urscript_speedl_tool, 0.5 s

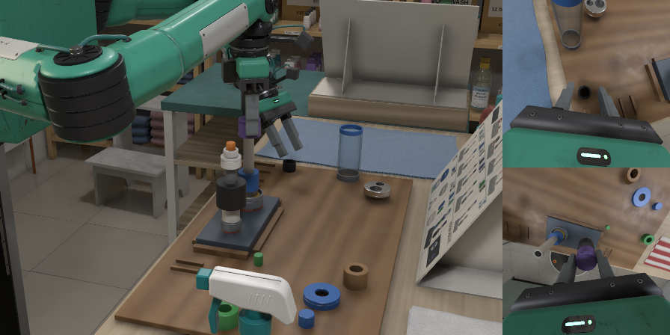R 0 382 1103, 1 100 0, 16 -1 -99, 37. L 90 553 1433, 43 82 -38, -65 0 -76, 46. Base. Camera 619, 0 39 92, 100 -1 0

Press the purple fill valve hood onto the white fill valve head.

speedl(in_tool([-0.049, -0.007, 0.040, 0.00, 0.00, 0.00]), a=5) # right
rq_move(252) # right
speedl(in_tool([0.000, 0.000, 0.001, 0.00, 0.00, 0.00]), a=5) # left
rq_move(149) # left
set_base([0.000, 0.000, 0.000])
